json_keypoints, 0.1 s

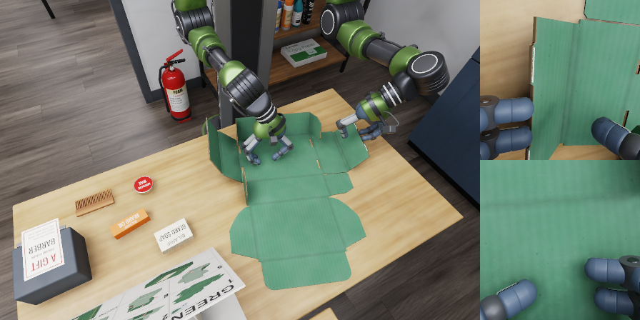R 548 -40 843, 35 -7 -93, -3 -100 7, 36, tips 0 -25 125, 12 25 130, -12 31 127. L 540 212 902, 0 -15 -99, -2 -99 15, 41, tips 0 31 130, 12 -27 130, -12 -27 130. Base. Camera 991 -194 1517, -56 10 -82, 15 99 1
{"right": {"points": [506.1, -31.7, 955.3, 548.8, -12.6, 841.4, 547.3, -68.1, 845.1], "thumb": [0.0, -24.6, 125.4], "index": [11.5, 25.4, 129.7], "middle": [-11.5, 30.8, 127.4]}, "left": {"points": [539.4, 229.2, 1020.8, 539.0, 181.6, 906.6, 540.3, 241.7, 897.7], "thumb": [0.0, 31.2, 129.6], "index": [11.5, -26.5, 129.8], "middle": [-11.5, -26.7, 129.6]}, "base": [0.0, 0.0, 0.000]}

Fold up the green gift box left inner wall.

{"right": {"points": [504.6, -33.9, 938.8, 546.2, -15.5, 824.3, 544.7, -71.2, 828.4], "thumb": [0.0, -25.3, 128.4], "index": [11.5, 25.6, 129.7], "middle": [-11.5, 27.9, 130.4]}, "left": {"points": [541.3, 261.1, 1001.3, 540.4, 205.5, 890.4, 541.8, 267.2, 877.3], "thumb": [0.0, 31.6, 130.0], "index": [11.5, -28.4, 131.3], "middle": [-11.5, -28.6, 132.2]}, "base": [0.0, 0.1, 0.000]}
